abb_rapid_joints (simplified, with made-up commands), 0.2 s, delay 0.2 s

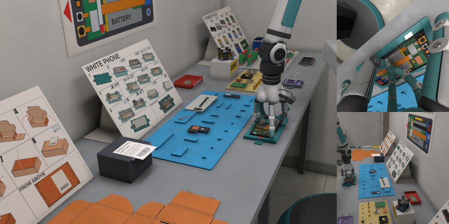R joints -28 28 133 0 19 47, 383 172 21, 0 0 -100, 94 -33 0, 0, tips 0 -6 133, 112 -36 130, 6 5 135, -6 6 135, -113 -37 129. Torso joints 705. Base. Camera 519 1361 576, 16 -90 -39, -99 -15 -6
MoveAbsJ [-28.0,28.2,133.4,-0.3,18.6,47.5], v10, fine, tool0;
g_MoveTo 0.0;
Set_thumb [0.0,-6.2,133.5];
Set_index [112.1,-36.1,129.7];
Set_middle [5.9,4.8,135.5];
Set_ring [-6.4,5.6,135.5];
Set_little [-112.9,-36.6,128.8];
Set_torso [705.0];
Set_base [0.0,0.0,0.0];

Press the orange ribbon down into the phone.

MoveAbsJ [-28.0,29.4,133.9,1.2,16.5,46.0], v30, fine, tool0;
Set_thumb [0.0,-3.3,131.3];
Set_index [103.4,-34.0,136.8];
Set_middle [1.9,2.3,132.2];
Set_ring [-2.5,3.3,131.1];
Set_little [-103.7,-34.2,136.4];
Set_base [0.0,0.1,0.0];
